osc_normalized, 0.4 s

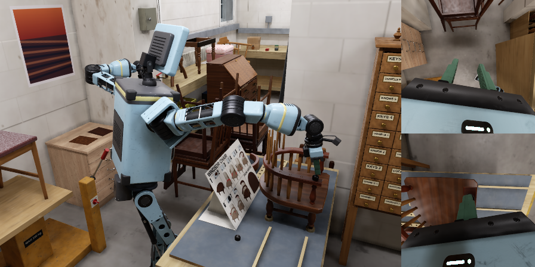R 532 -646 1093, 18 -12 -98, -57 -82 0, 0. L 182 600 1164, 33 12 -94, 37 -93 1, 46. Base. Camera -353 -1500 1755, 36 85 -39, 91 -40 -2

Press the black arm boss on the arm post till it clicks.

[-0.003, 0.000, -0.026, 0.000, 0.000, 0.000, 1.00, 0.000, 0.000, 0.000, 0.000, 0.000, 0.000, 0.17, 0.000, 0.000, 0.000]
